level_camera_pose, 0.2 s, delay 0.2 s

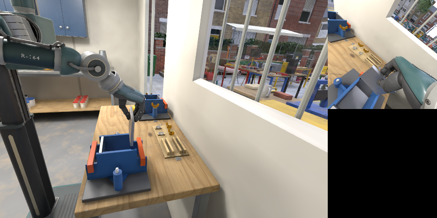R -99 247 525, 1 99 14, 87 -7 48, 3, tips 17 34 124, 21 54 126, 5 50 125, -12 48 121, -26 48 109. Base. Camera 478, 2 38 93, 100 -6 0
R475562381501599514587493548003t500500500i500500500m500500500r500500500l500500500 B500500500

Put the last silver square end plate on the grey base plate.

R475561381507599509587490549000t501533484i498479490m500488493r501498499l500501500
